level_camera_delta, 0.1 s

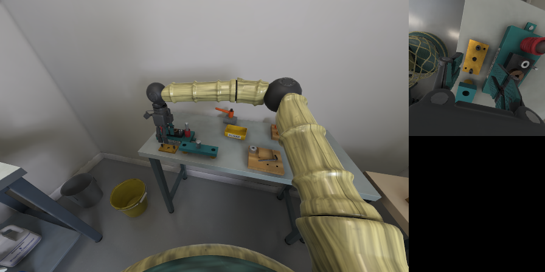R -200 445 566, 0 100 0, 23 0 97, 66. Camera 1385, 0 62 79, 100 0 0

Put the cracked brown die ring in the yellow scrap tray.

R508488534500500500482
